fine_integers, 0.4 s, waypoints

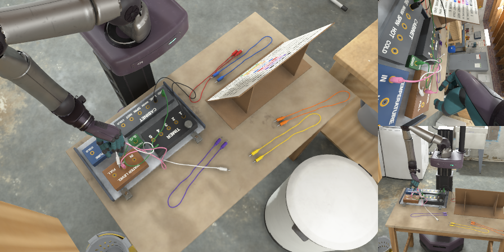R 242 -253 106, 52 -34 -78, 55 84 -1, 12, tips 15 28 124, 15 66 126, 6 43 74, -10 41 66, -21 39 59. Base. Camera 696 -234 1149, -33 21 -92, 63 77 -5
24182,-25326,10583,7090,23868,-2540,1200,1473,2796,12377,1518,6644,12565,609,4347,7402,-988,4063,6568,-2110,3930,5948,0,0,0

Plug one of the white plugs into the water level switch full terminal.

24479,-25752,6756,5498,25099,-1035,1232,1489,2804,12379,1579,6621,12557,602,4356,7422,-992,4069,6557,-2120,3936,5924,14,0,-1
